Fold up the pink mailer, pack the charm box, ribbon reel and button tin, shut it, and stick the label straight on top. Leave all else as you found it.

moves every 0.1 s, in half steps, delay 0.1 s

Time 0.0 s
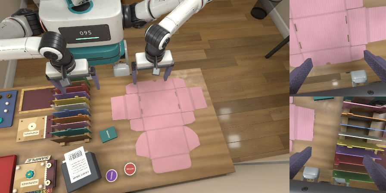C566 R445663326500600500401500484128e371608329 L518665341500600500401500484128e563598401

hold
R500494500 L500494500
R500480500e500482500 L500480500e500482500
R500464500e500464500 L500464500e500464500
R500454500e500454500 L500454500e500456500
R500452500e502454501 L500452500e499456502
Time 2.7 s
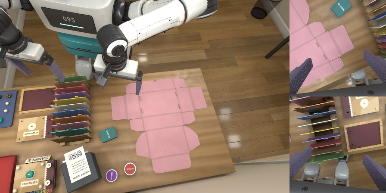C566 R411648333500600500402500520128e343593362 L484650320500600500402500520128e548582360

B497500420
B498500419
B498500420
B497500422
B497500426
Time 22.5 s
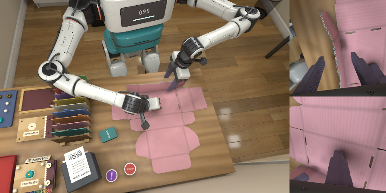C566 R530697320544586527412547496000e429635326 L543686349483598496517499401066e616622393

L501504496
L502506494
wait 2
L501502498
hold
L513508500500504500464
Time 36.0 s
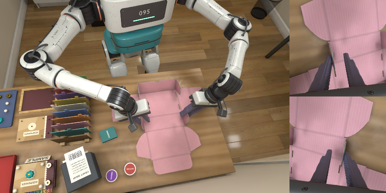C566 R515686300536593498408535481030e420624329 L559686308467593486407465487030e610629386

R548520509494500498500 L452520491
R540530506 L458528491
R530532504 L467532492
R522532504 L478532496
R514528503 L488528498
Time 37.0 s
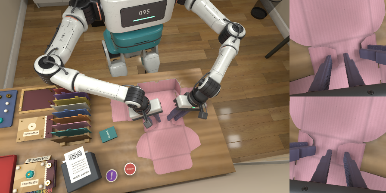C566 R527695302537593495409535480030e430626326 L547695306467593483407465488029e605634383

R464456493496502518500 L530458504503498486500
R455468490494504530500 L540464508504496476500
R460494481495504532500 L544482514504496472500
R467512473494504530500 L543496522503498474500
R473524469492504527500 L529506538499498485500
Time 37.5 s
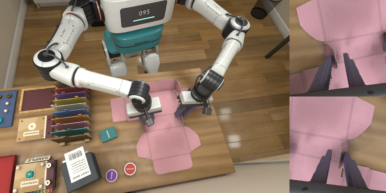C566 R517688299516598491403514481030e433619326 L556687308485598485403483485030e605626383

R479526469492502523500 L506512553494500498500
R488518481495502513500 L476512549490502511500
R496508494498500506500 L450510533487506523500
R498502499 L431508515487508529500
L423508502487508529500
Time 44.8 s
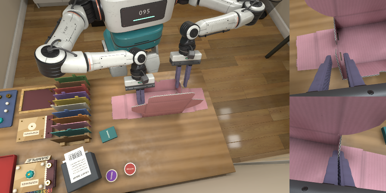C566 R510693316510584447402500482002e436614326 L558683343506588453401500487030e623622403

L500524487
hold
hold
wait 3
L503500499
L503500497
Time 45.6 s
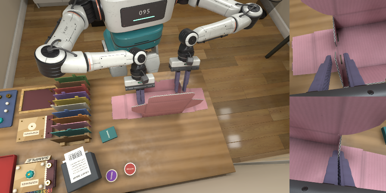C566 R510693316510584447402500482002e436614326 L558688340506588453401500487030e623625402

hold
hold
hold
L500502500500500500493
hold
hold
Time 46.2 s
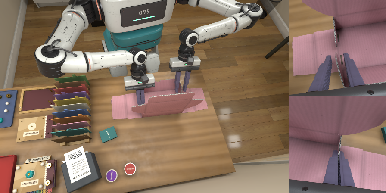C566 R510693316510584447402500482002e436614326 L559688340506588453401500487030e623625402

hold
L501500498500500500493
hold
L499500497500500500494
hold
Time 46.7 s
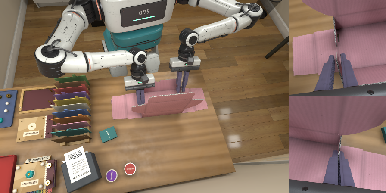C566 R510693316510584446402500482002e436614326 L559688340506588453401500487009e623625402

L500502500502500501497
hold
L500502500500500500497
hold
hold
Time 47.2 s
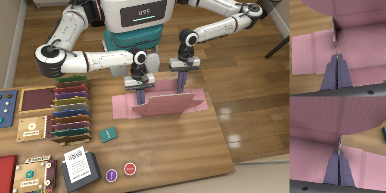C566 R510693316510584447402501482002e436614326 L558688339506588453401500487002e623625402

hold
L503506497
L502510488503500499504
L501516479
L501522475500498500500
L501526475
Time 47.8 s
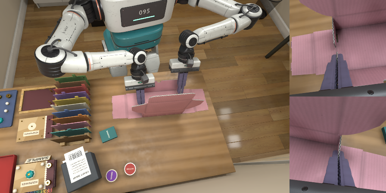C566 R510693316510584446402500482002e436614326 L558688338506589454401500487003e622625401

L499528478496498499504
L497526484
hold
hold
hold
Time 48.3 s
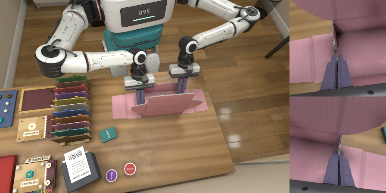C566 R510693316510584446402500483002e436614326 L559692333506588453401500487003e621627399

L496518499
L497524497
L496528499
L496528501
hold
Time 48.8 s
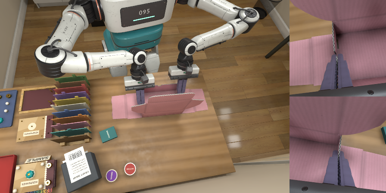C566 R510693316510584446402500482002e436614326 L559694332506588453401500486003e621628399

L496520505
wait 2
L496514505502500501500
hold
L499514504502500501523
L499508502
L500502500
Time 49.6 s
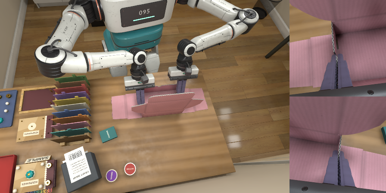C566 R510693316510584446402500482002e436614326 L558695332506588453401500486003e620629398

L500502500500500500500
L501500498
L502494494
L503486492
L503486492502500501500
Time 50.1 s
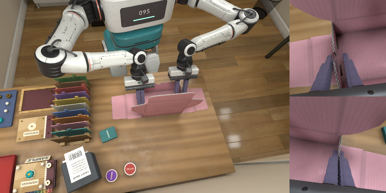C566 R510693316510584447402500482002e436614326 L559694332507588453401500486026e620628399

L503488491
L503492492
hold
hold
hold
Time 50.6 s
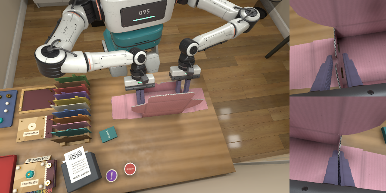C566 R510693316510584447402500482002e436614326 L559691331506588453401500486026e620627398

L498500499500500500493
hold
hold
L501502498
L501502498500500500493
hold
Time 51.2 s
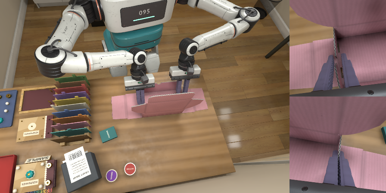C566 R510693316510584447402500482002e436614326 L559691331506588453401500486014e620627398

L500502500500500500495
hold
L500502500502500501497
hold
L501500498500500500497
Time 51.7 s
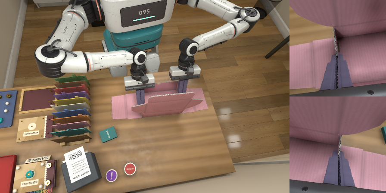C566 R510693316510584447402500482002e436614326 L559691331506588454401500486003e620627398

hold
L501506496
L498516493500500500504
L499520491
L501520492500500500500
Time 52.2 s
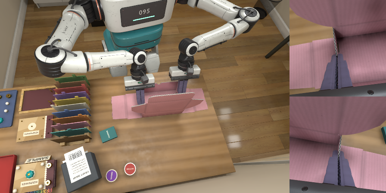C566 R510693316510584446402500482002e436614326 L559691330506588454401500486003e620627398

L503520492
hold
hold
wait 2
R500508500502500501528
R500502500500500500500
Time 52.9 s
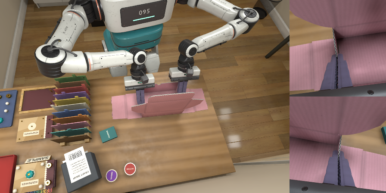C566 R510693316510584446402500482002e436614326 L559692330506588453401500487003e620627398

R500500500
R499496502
R498480512
R496460524
R494444534
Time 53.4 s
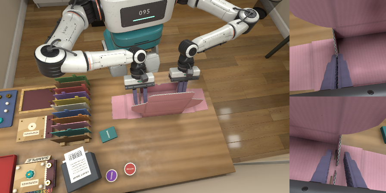C566 R509691317510584446402500482030e436613327 L559692329506588453401500487003e620628398

R490440539502500501500 L501514498
R480448533509500499500 L501522496
R467462522517502500500 L503532492
R455482507526502499500 L502538488
R448498498532500499500 L501536490
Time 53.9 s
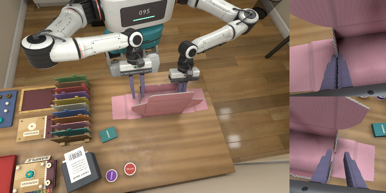C566 R505677326510587451402502483030e430606329 L559694329506588453401500486003e620628397

R443508492535500498500 L502526494
R442514490535500498500
R440526489534500500500
R440538485532500501500
R444554480526500503500e458530521
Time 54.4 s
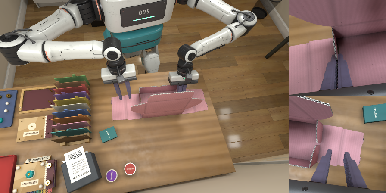C566 R489679325512597481402510485030e406613336 L559697327506588453401500486003e619630397

R451564478522500504500e474528514
R462558482518500504500e485524507
R471544485513500505500
R484524492
R495508496
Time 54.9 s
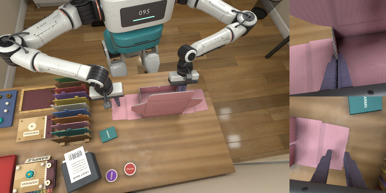C566 R477693320510600501401510486030e398621340 L559697327506588454401500486003e619630397

hold
hold
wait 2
R503500497
hold
hold
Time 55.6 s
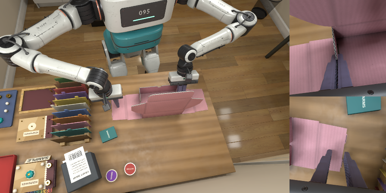C566 R476694320509600501401509486030e398621340 L559697327506588454401500486003e619630397

hold
R501514496 L502514501500500500490
R501526492
R500528494
R501522496 L502516501
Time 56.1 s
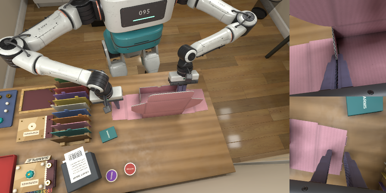C566 R476698319509600501401509487030e399622340 L559697327506588454401500486003e619630397

R509512499 L502522501
R516508502 L500530500
R516508502 L500532500
R513506500501500496500
R513498500503500492500
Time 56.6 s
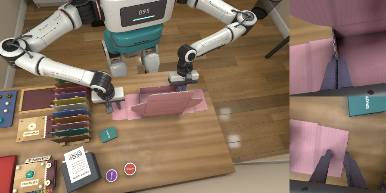C566 R477699319508600501401508486033e401622338 L559697327507588453401500486003e619630396

R513486500501500490500
R517470500502500488500
R523458502503500486500
R531454503503500486507
R537456503503500486500
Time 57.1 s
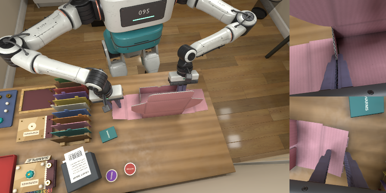C566 R479692319514599502402514487033e398622340 L559697327507588453401500486003e619630397

R543462505502500488500
R539470503501500490500e510484495
R504478499501500498500
R464486493499500508500
R436500488499500515500
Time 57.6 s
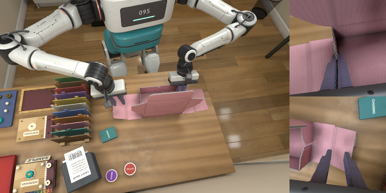C566 R482683320518598502402518487031e400618339 L559697327507588453401500486003e619630396

R426518486498500518500
R430538488497500520500
R444552490498500518500
R470562494500500513500
R495562496
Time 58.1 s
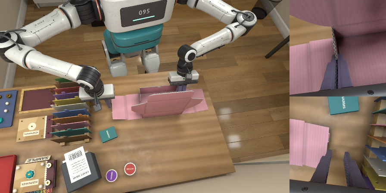C566 R465691317502600500401502487031e394620343 L559697327507588453401500486003e619630397

R513542498501500496500
R523514502501500490500
R523484500501500485500e490490509
R521464501502500482500e484490515
R527450501504500478500e481492519
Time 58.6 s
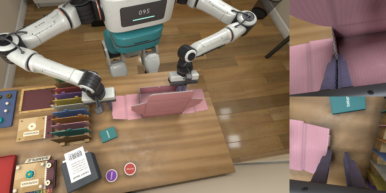C566 R469695318509600501401509487030e394622343 L559697327507588453401500486003e619630397

R533448501504500476500
R542448502504500472500
R545452504503500467500
R544458503504500470500
R537468503504500476500
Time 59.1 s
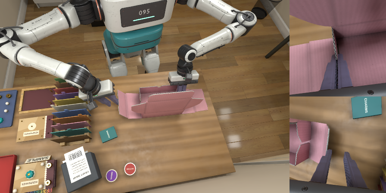C566 R478681319534594504407534487030e389622348 L559697327506588453401500486003e619630397

R523482500503500486500
L502532501
hold
hold
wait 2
R501506496
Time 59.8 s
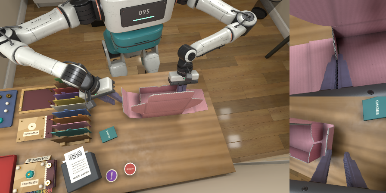C566 R482678320542591506410542488030e388622349 L559697327506588453401500486003e619630397

hold
hold
hold
R528500499501500485530
R554500504504502472500
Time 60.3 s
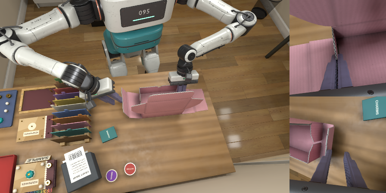C566 R483678319543590506411543488030e388622349 L559697327507588453401500486003e619630397

R566508507505502468500
R568516507504500470500
R560524505504500476500
R552530504504500484500
R550526503e526504475
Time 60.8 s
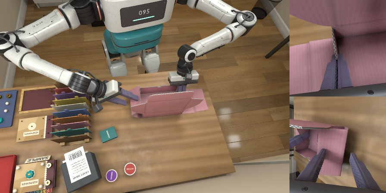C566 R499681322565576509425566491060e388627349 L559697327507588453401500486003e619630397

R552518504499500502500e536494466
R551512506498500512500e549484458
R547508504498500523500
R537508503497498533500
R525510501494500540500
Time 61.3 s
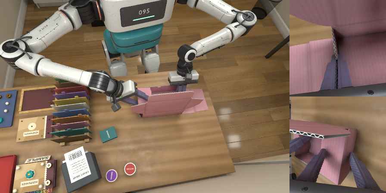C566 R512685323557582508419558489060e399625339 L559697327507588453401500486003e619630397

R515512499495500545500
R509514499495500545500
R505514498493500542500
R505514498495500537500e588464485
R503510497498500523500e553478494
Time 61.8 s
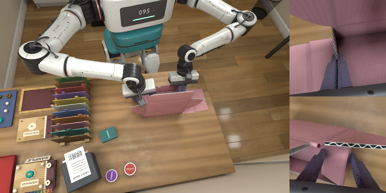C566 R515687324520598502403520487060e425614328 L559697327507588453401500486003e619630397

hold
hold
hold
R487514495499500515460
R470524494496500528460
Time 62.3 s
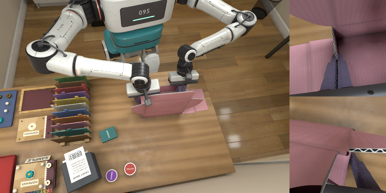C566 R515688324513599502402513487061e432611328 L559697327507588453401500486003e619630397

R470524494496500522460
R479520494
R484520496501500503460
R491514497501500503466
R493510495
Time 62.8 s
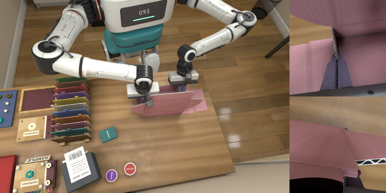C566 R510693323501600500401501487020e436611327 L559697327506588453401500487003e619630396

R495508496
R495500496
R495492496
hold
hold
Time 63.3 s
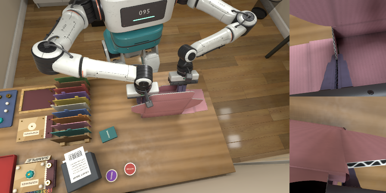C566 R509692323500600500401500487014e436611327 L559697327505588453401499487003e619630397

R497508497
R495518496
R495526496
R497532497
R499532497
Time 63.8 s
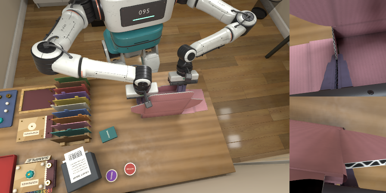C566 R509693323500600500401500487009e435612327 L559697327506588453401500487003e619630396

hold
R499530497
hold
hold
hold
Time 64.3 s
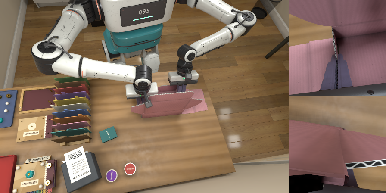C566 R509694323500600499401500487009e435612327 L559697327506588453401500487003e619630396

hold
R501522498503500499506 L502516501502500501512
R501516498 L500504500
L500502500500500500500
L499498502
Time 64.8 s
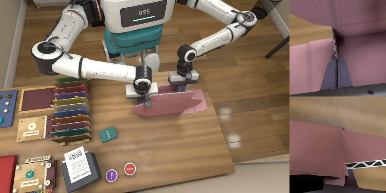C566 R509694323500600499401500487009e435612327 L559697327506588453401500487003e619630396

L498480512
L496456522
L497438533
L495428537
L495428538
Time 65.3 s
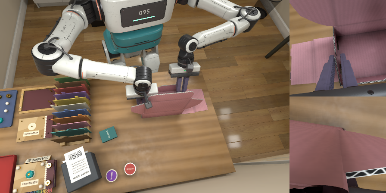C566 R509694323500600500401500487009e435612327 L558686333506588452401500487015e620626398

L492438533501498503500e502458511
L477462517504494512500
L457488502506490524500
L437502492508486537500
L423500489507484545500
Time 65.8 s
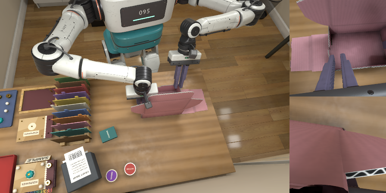C566 R509694323500600500401500487009e435612327 L550675339498589455403488481015e621619400

L419498490508482548500
L417498489508482548500
L419498488507482547500
L419496488507482547500
L417496487507482547500
